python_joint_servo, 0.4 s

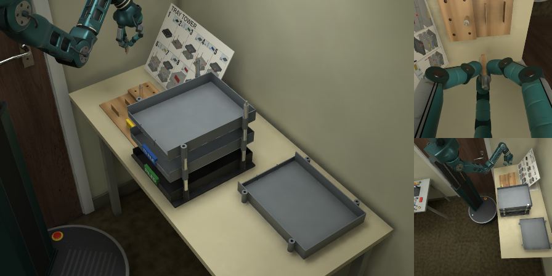R joints -74 34 89 -30 -103 -123, 251 462 289, -13 6 -99, -99 -11 12, 9, tips 0 -11 152, 12 7 152, -12 7 152. Torso joints 821. Base. Camera 695 -1142 1363, -7 73 -68, 100 10 0
arm.servo_j([-1.283, 0.596, 1.551, -0.519, -1.805, -2.153])
arm.gripper.move(0.009)
arm.move_thumb(0.000, -0.011, 0.152)
arm.move_index(0.012, 0.007, 0.152)
arm.move_middle(-0.012, 0.007, 0.152)
torso.move(0.821)
base.move(0.000, 0.000, 0.000)

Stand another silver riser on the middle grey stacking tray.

arm.servo_j([-1.282, 0.589, 1.545, -0.517, -1.794, -2.147])
arm.gripper.move(0.000)
arm.move_thumb(0.000, -0.001, 0.147)
arm.move_index(-0.004, -0.001, 0.142)
arm.move_middle(0.005, -0.001, 0.142)
torso.move(0.834)
